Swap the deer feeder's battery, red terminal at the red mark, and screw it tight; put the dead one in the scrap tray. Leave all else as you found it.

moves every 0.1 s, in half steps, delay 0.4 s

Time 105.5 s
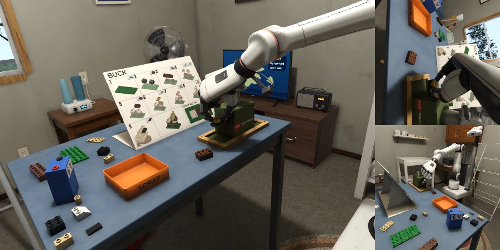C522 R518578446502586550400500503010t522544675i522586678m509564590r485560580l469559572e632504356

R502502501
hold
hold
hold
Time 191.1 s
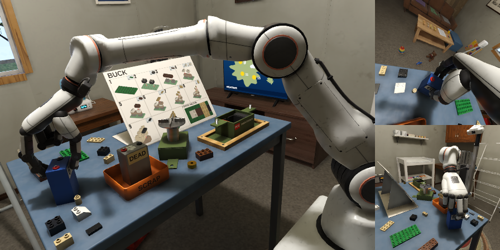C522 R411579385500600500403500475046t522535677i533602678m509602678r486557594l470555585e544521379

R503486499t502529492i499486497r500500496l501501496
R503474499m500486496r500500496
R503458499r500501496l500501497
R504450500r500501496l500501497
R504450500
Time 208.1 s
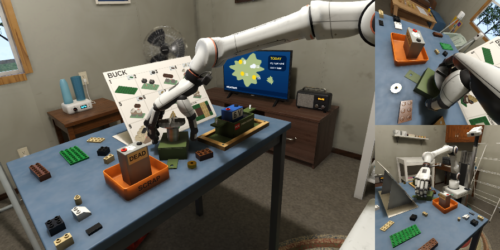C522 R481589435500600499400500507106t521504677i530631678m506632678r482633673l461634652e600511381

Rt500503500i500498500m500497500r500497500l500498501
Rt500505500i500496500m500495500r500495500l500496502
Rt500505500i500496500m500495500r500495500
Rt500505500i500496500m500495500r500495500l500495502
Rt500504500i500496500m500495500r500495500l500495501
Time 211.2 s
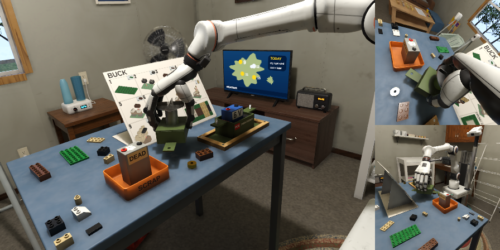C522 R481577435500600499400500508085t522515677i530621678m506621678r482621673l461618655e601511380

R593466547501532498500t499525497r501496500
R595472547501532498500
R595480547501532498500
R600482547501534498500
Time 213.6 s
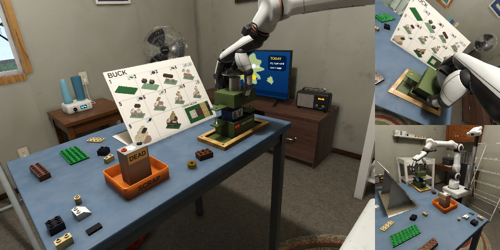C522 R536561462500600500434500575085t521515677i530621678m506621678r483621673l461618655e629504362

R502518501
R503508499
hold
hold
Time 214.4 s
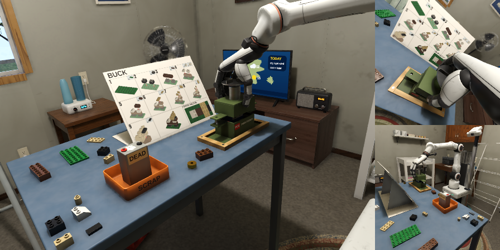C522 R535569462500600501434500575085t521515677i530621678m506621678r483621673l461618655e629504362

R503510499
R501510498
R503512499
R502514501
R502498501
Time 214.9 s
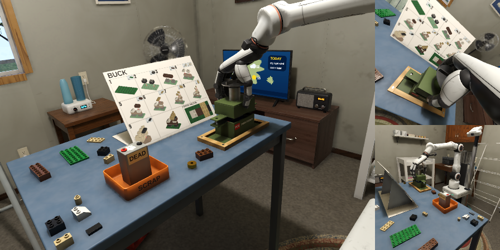C522 R535570462500600501434499575085t521515677i530621678m506621678r483621673l461618655e629504362

hold
hold
hold
hold
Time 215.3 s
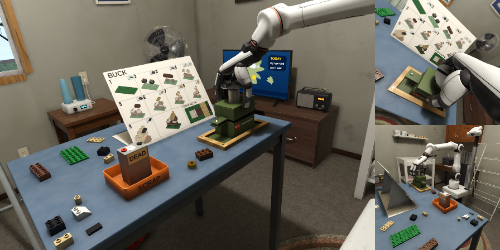C522 R535571462500600501434499575084t522515677i530621678m506621677r483621673l461618655e629504362

hold
R504488500
R504476500
R503466499
R500464500
R500470500
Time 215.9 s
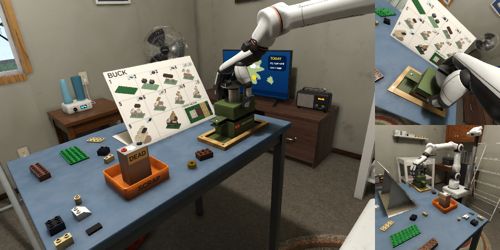C522 R535571462500600501434499575085t522515677i530621678m506621677r483621673l461618655e629504362

R501478498
hold
R503496499
hold
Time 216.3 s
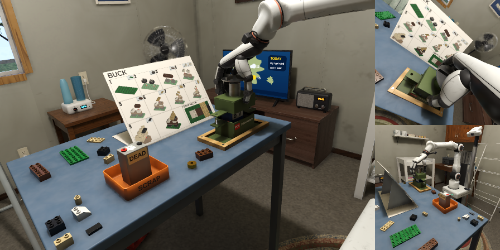C522 R536566462500600501434499575085t521515677i530620678m506621678r483621673l461618655e629504362

hold
hold
hold
hold
hold
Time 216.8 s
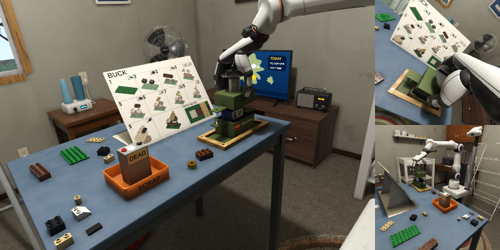C522 R536562462500600501434500575085t521515677i530620678m506621678r483621673l461618655e629504362

hold
R500514500500498500500
R500530500
R500536500
R501526498
R503514499
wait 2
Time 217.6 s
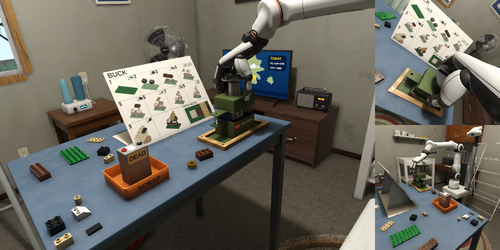C522 R535566462500600500433500575085t521515677i530620678m506621678r483621673l461618655e629504362

hold
R501502498
R501506498
R500510500t501525497i499485499m501492499r499496500
R502510501
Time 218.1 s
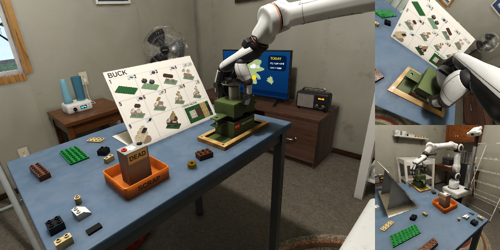C522 R535569462500600500433500575085t521515677i530620678m506621678r483621673l461618655e629504362

R503510499
R503508499
R501508498
R503510499
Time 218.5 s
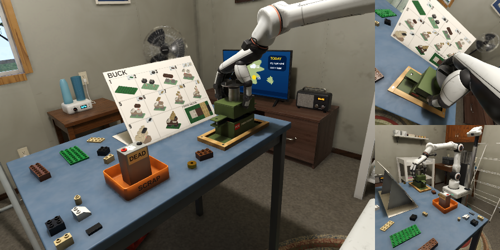C522 R535570462500600500433500575085t522515677i530620678m506621678r482621673l461618655e628504362

R502510501
R502510501
R503510499
R503510499
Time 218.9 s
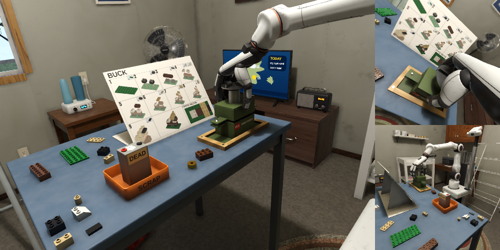C522 R535572462500600501433500575085t522515677i530620678m506621678r482621673l461618655e628504362

R503500499
hold
hold
hold
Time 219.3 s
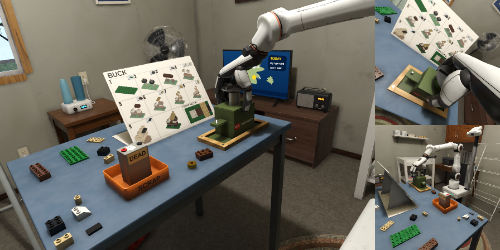C522 R535574462500600500433500575085t522515677i530621678m506621678r482621673l461618655e628504362

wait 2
R501502498t500518499i499489500m500495500r500497500
R501504498t500505500i500497500m500498500r500499500
Rt500499500i500501500m500501500r500501500l500501500
R502502501t500499500i500501500m500501500r500501500l500502500
R502500501t500499500i500502500m500502500r500502500l500503500
R503496499t500498500i500502500m500502500r500503500l500503500
R501484498t500492500i500506500m500506500r500506500l500507500
R501470498t500487500i500510500m500511500r500511500l501509499
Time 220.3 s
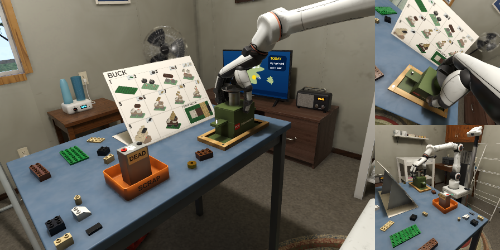C522 R535574462500600500433500575087t521514677i530622678m506622678r482622673l461618655e628504362

R503454499t500487500i500511500m500511500r500511499l501509498
R502440501t500493500i500506500m500506500r501506499l500509497
R502426501m500501500
R501424498
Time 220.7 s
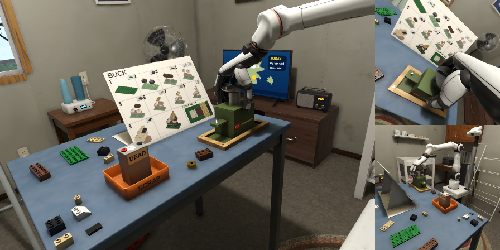C522 R535571462500600501433500575099t521508677i530627678m506627678r482627673l461626655e628504362

R501428498
R502444501
R502458501
R502472501
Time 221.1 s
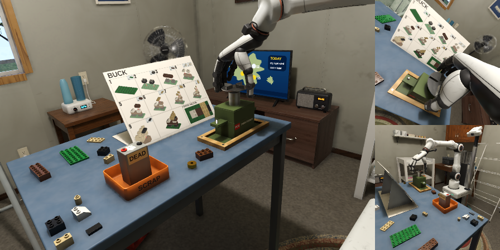C522 R535557462500600501434499575117t521498677i530635678m506635678r482636672l461636651e629504362

R501486498
hold
hold
hold
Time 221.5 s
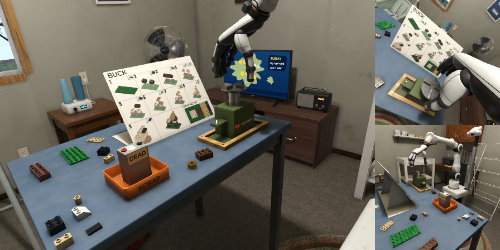C522 R535546462500600501434499575117t521498677i530635678m506635678r483636672l461637651e628504363

Rm500499500
Rt500497500i498504500m500480497r500489500l500498501
Rt500492500i495509500m501445474r500453488l503472506
Rt500489499i493511499m502438448r502428455l508434491
Rt500491498i494507498m502456443r503442432l510424453
Rm502483463r503475441l505456432
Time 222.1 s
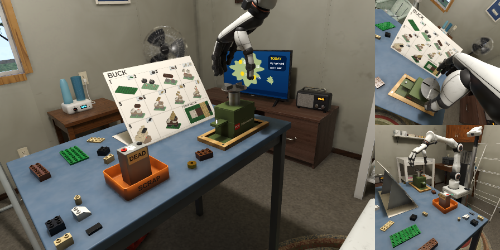C522 R535545462500600501434500575116t521498677i530636678m506633678r483635672l461637651e627504363

Rl501490455
Rt500499500m501499492l500502483
Rm500500494r500500497
Rl501500497
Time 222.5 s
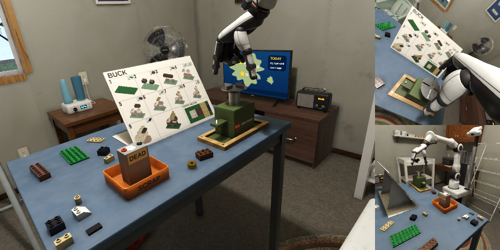C522 R535545462500600501434500575099t521486676i522647677m508566626r485561625l469565636e627504363

Rl501500497
R498496495502498501500t500510502i500495502l500501496
R491486486505494498500t500512502i500489502
R479488466508492495500t500512501i500490502
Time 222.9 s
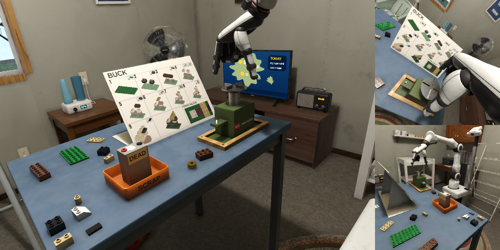C522 R535545462500600501434500575100t521484675i521649676m509561607r486557595l470554589e627504363

R464506448509488493500t500510500i500490500
R451528432512484492500t500509500i500489500
R448546424514482491500t500509499i500490499
R447556422514482491500t500510500i500489500
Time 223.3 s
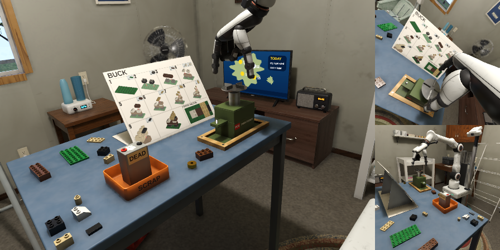C522 R534542460501600503431498573084t521495677i521639678m509561606r486557594l470555585e627504363

R448558424514482491500t500510500i500488500
R448562424514480491500t500511500i500487500
R448564424514482491500t500509500i500488500
R450564425514482491500t500509500i500488500
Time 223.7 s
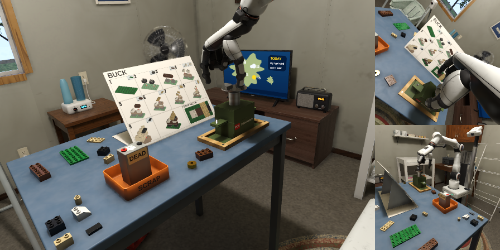C522 R523549446507599513423497564065t521508677i521626678m509561606r486557594l470555585e630504360

R448566424514480491500t500509500i500488500
R449564427514480492500t500509500i500495500
R451566428512482492500t500510500i500495500
R454564431512482492500t500504499i500493499m500501499r500501499l501500499
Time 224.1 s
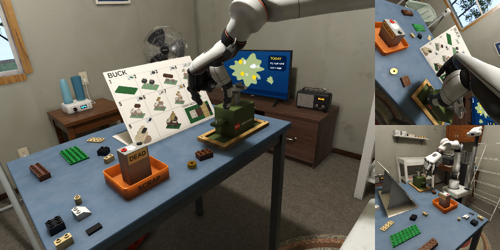C522 R513560432512596525416497554046t521519677i521611678m509561606r486557594l470555585e631504360

R457562434512482492500t500501500i500498500m500501500r500501500l501500500
R466556448511486494500t500501500i500499500
R480552469508490497500t501511498i501491498m500500498r500500498l500501498
R491548486503494499500t500502500i499499500m500500501r500500501l500501500
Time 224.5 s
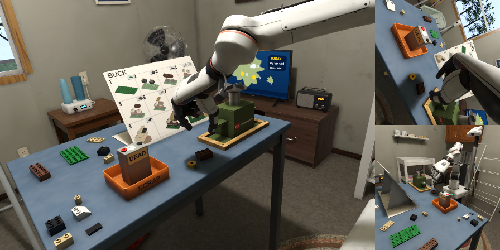C522 R501575415515591539408498540028t521532677i522601678m509561605r486557594l470555585e626504362

R500538496t500504499i500496499m500500501r499500500
R504526501t499496501i499504501r500500501l500499501
hold
R502502501i499503501
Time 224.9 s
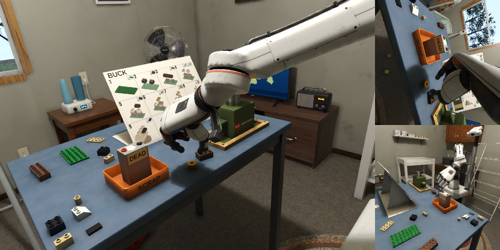C522 R494585406516586548405500532022t522536676i522596678m509562604r486557593l470556584e618505362

hold
hold
hold
hold
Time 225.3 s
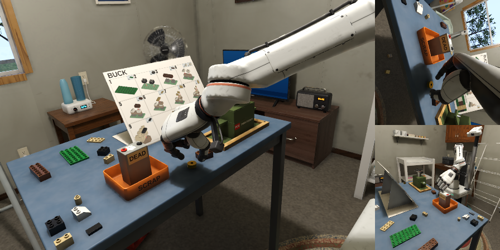C522 R494591406515587548405500531024t521535677i522598678m509562605r486557593l469555585e616505362

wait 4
R503510508
R506518513
R505522510501500498500
R503522503
R502524501
R502522501
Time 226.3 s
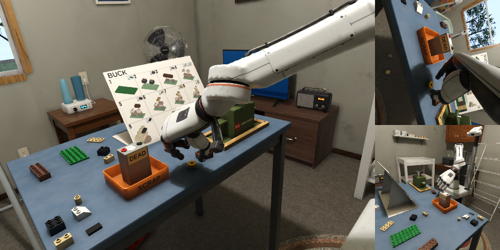C522 R494592406515587547405500531024t521535677i521598678m509562605r486557593l469555585e616505362

R502512501
R503504499
hold
hold
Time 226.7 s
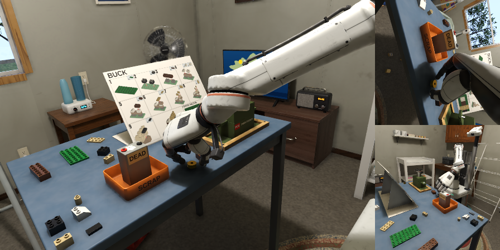C522 R494597407516586548405501531024t521535677i521598678m509562605r486557593l469555585e615505363

hold
Rt500506500i500494500
hold
Rt500505500i500493500
Rt500504500i501493500
Rt500504500i501493500
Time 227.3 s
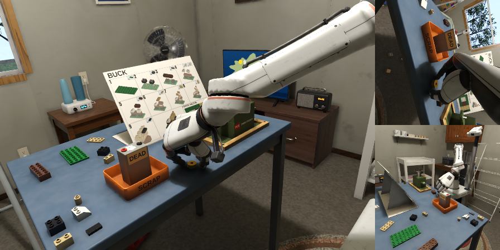C522 R494597407516586548405501531024t521535677i521598678m509562605r486557593l469555585e614505363

Rt500504500i501492499
R502504501t500504500i500495499
Rt500503499i500495498
Rt501508498i501491498m500500497r500500497l501501498
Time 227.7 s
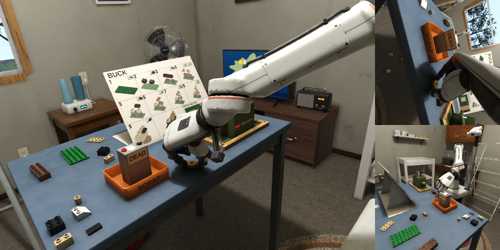C522 R494597407516586548405500531014t521541677i522591679m509562605r486557593l469555585e614505363

Rt501512496i502487496m500499495r500500496l501501496
Rm500500495r500500496
Rt501512497i502487496m500500495r500500496l501501496
Rm500500496r500500496l501501497
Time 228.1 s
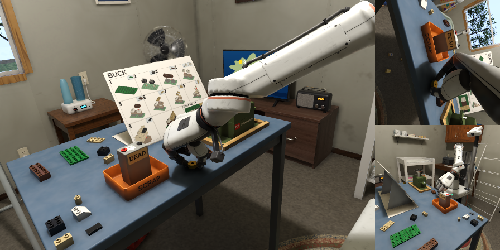C522 R494597407516586548405500531010t521543677i522587679m509562605r486557593l469555585e614505363

Rm500500496r500501496l501501497
Rm500500496r500501496l500501497
R502494501m500500496r499501496l500501497
R502480501m500500496r499501496l500501497
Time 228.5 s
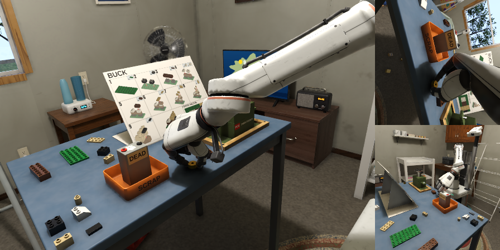C522 R494597407516586548405500531009t521544676i522586678m509562599r486557588l470556580e614505363

R502466501t502511497i502490497m500500496l500501497
R502462501500498500500t501507498i501494498m500501496r500502498
R507460509500496500500t501506499i500495499m500501499r500502499
R515456523500492500500r500501500l500500501
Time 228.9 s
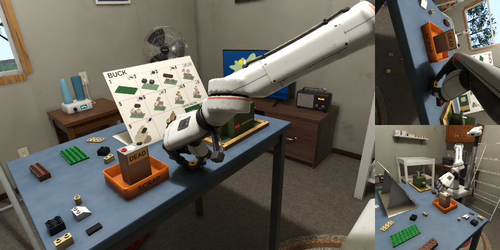C522 R494597407516586548405501531009t521544677i522586678m509562594r486558583l470558576e614505363

R527452540499488502500i501494498m500500502r500500501
R537450559499484502500t501507498i501491498m500500501r499501500
R547448572500482500500t501509497i501491497m500501500l501500499
R550448577500480500500t501510497i501490497m500501499r500501499
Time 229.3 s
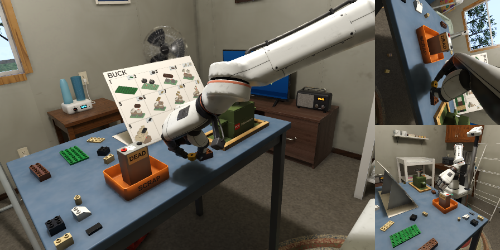C522 R495589408515586548404501529010t521543676i522586678m509563590r486560580l469559573e618505362

R551450580500480500500t501511497i502488496r500501499
R552452582500480500500t501513497i502488497m500500499r500501499l500500499
R550460577500482500500
R546468576502484501500
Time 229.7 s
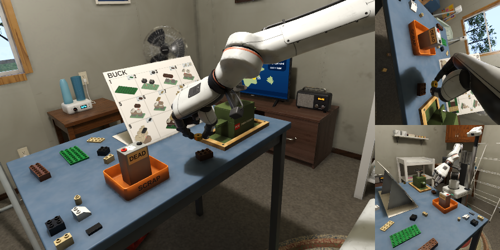C522 R502578419509587549402501518010t521544676i522586678m509563591r485561581l469559574e628504362

R537488559503486499500t502512497i502487496
R527508542501490498500
R518520526500494500500
R508522512
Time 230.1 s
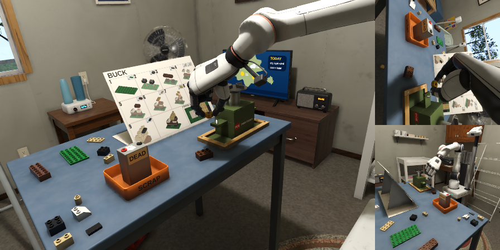C522 R512568437501587550400500503010t521544676i522586678m510564590r486561580l469559572e635504358

R504518501
R503518499501500498500t501508498i501491498r500500499
R502518501t501505499i501495499
R502516501m500500501r500499501l501500501
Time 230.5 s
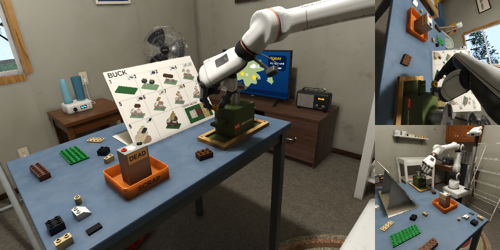C522 R517568447497587549400500494010t522544676i522586678m510564589r486561580l469559572e634504358

R502512501m500499502r500499502l501499502
Ri500494498
hold
R501502498
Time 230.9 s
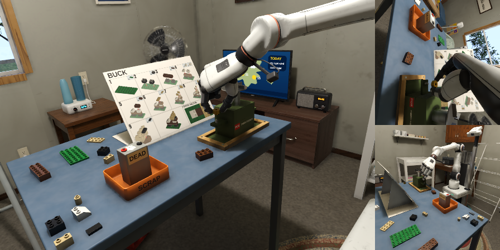C522 R518571447497587550400501494010t522544676i522587679m510564589r486561579l469559572e633504358

hold
hold
hold
Rm499500501r500500501l501500501
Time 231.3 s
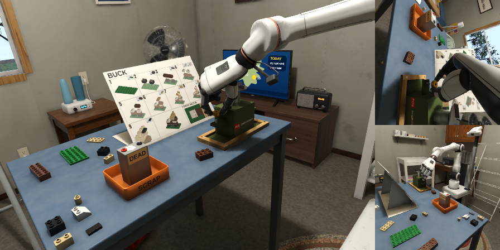C522 R518573447498587550400501494010t522543677i522587679m510563591r486560581l469558574e633504358

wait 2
R503504497
R504506495
R503508497
R503508499
hold
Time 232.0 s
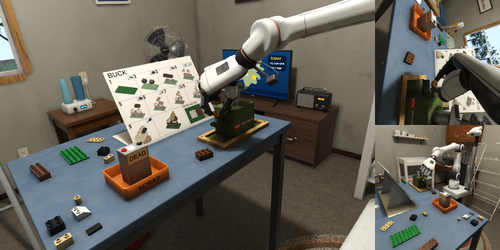C522 R518573447498587550400501494010t522543677i522587678m509563592r486560583l469558575e633504358

hold
hold
R500502500
R500506500
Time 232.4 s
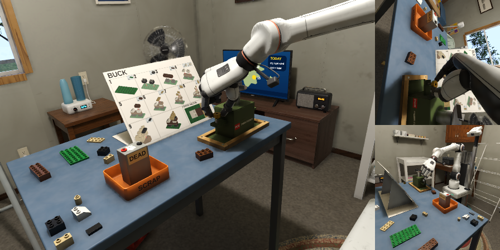C522 R518574446498587550400501494010t522543677i522587678m509563592r486560583l469558575e634504358

R502508501
R502510501
R502510501
R502510501
R502508501
R500508500
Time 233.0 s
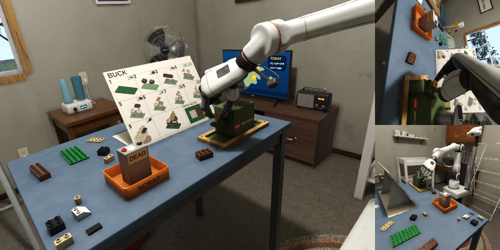C522 R518575446498587550400501494010t522543677i522587678m509563592r486560583l469558575e633504358

R501508498
R503508499
R502508501
R502510501
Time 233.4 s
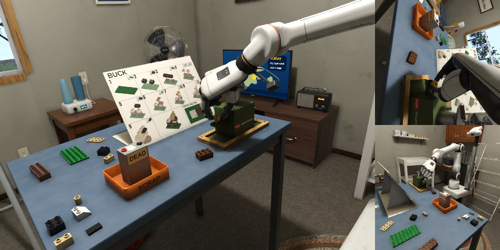C522 R518577446498587550400501494010t522543677i522587678m509563592r486560583l469558575e633504358

R502502501t500506499
Rt500507498i501493498r500500499
Rm500501499l500501499
Rr499500498
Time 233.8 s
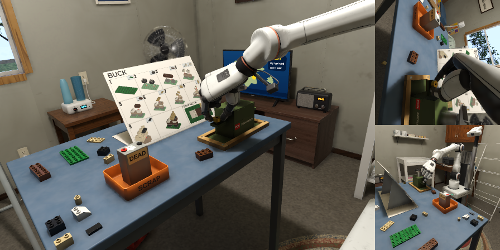C522 R518578446498587550400501494010t522544677i522587678m509563592r486560583l469558575e633504358

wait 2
Rt500506499m500500499
R502502501500504500500
R502502501499510502500t500507498
R500502500499522502500
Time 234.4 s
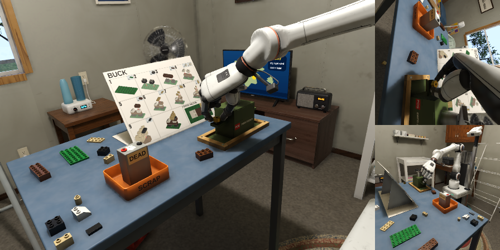C522 R518578446498587550400501494010t521544676i522587678m509564591r485560581l469559574e633504358

R498502499500530500500
R497502501500536500500i501492498r500501499l501500499
R497502501500540500500t502509498i502490498
R496502500501542498500t502510498i502489497m500500499
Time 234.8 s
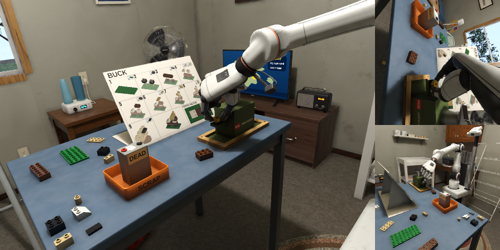C522 R518578446499587550400500498010t521544676i522587678m509564590r485560581l469559574e633504358

R496504500503542499500t502511497i502487496r500500499
R497504501503544499500t502513497i501486496
R497502503501544498500t503515496i502485496
R497504503501554498500
